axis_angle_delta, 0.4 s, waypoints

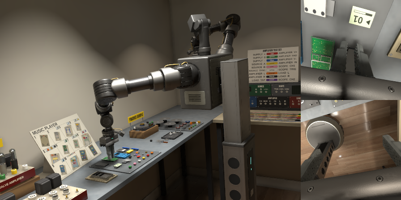R 305 -465 436, 0 0 -100, 0 -100 0, 110. L 484 380 53, 0 0 -100, -4 100 0, 15. Base. Camera -643 1603 623, 55 -82 -16, -83 -55 -9

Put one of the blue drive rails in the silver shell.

right position: 0.0 0.0 0.0
left position: 6.0 -15.8 -0.1; rotation: -0.72 -0.66 -0.20 0.1
base: 0.0 0.0 0.0
